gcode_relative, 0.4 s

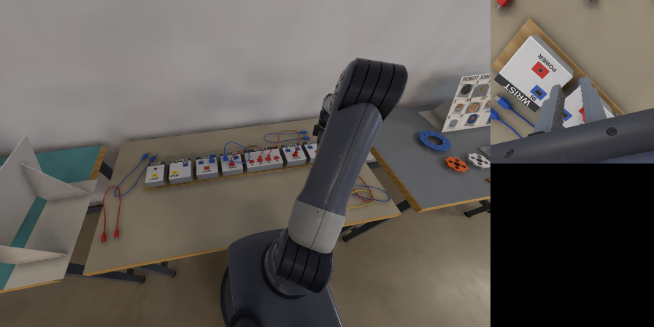R 488 -285 148, -4 -8 -100, -88 47 0, 23. Base. Head -10 54. Camera 13 140 770, 58 -10 -81, -18 -98 0

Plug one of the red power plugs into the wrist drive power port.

G91 G1 X-16.3 Y-43.5 Z-1.6 A10.1 B-5.5 C-12.5 S22.8
